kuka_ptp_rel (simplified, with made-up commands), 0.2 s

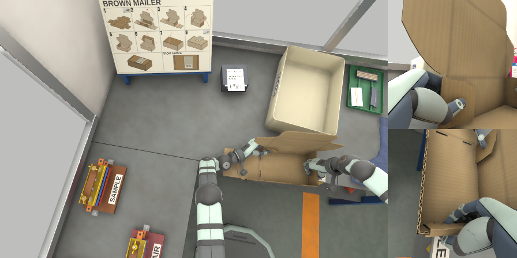R joints 113 20 43 83 42 -26 -73, 520 -160 862, -33 -32 -89, 55 70 -45, 20, tips 13 34 101, 18 58 105, 4 76 105, -10 91 101. L joints 77 11 6 46 -76 18 -4, 600 35 857, 6 -94 -35, -86 12 -49, 0, tips 17 -36 102, 19 -53 107, 5 -45 105, -10 -39 101. Torso joints 710. Base. Camera 304 302 1827, 32 6 -94, 17 -98 0

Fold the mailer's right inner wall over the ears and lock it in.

R: PTP_REL {A1 -0.11, A2 2.46, A3 -0.37, A4 1.19, A5 -3.93, A6 -0.26, A7 -5.27}
R: GRIP(2.6)
R: SET_thumb({thumb_x -0.1, thumb_y 1.4, thumb_z 0.4})
R: SET_index({index_x 0.1, index_y -1.8, index_z -0.7})
L: PTP_REL {A1 -0.05, A2 0.01, A3 0.02, A4 -0.09, A5 0.00, A6 -0.03, A7 0.06}
